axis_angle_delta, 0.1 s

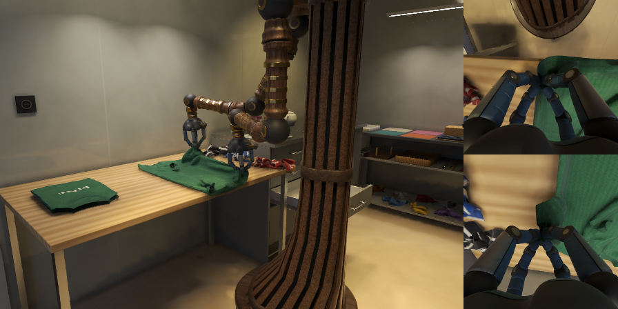R 691 -342 923, -3 -15 -99, 94 35 -8, 6, tips 0 -12 177, 14 0 177, 0 13 176, -13 1 177. L 316 -116 862, -6 -14 -99, -35 93 -11, 8, tips 0 15 174, 12 0 172, 2 -13 172, -13 1 172. Base. Camera -187 1461 1319, 33 -92 -22, -94 -34 0

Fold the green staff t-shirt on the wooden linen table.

right position: 0.9 2.1 0.5; rotation: -0.97 0.23 -0.03 1.1; gripper: 0.0; thumb: 0.0 2.8 -2.1; index: -3.9 0.0 -3.2; middle: 0.0 -3.9 -3.1; ring: 4.0 -0.1 -3.3
left position: 0.4 0.8 0.1; rotation: -0.88 0.47 0.03 1.5; gripper: 0.0; thumb: 0.0 -1.9 -1.4; index: -2.9 0.0 -2.2; middle: -0.2 2.9 -2.2; ring: 2.9 -0.1 -2.2
base: 0.0 0.0 0.0
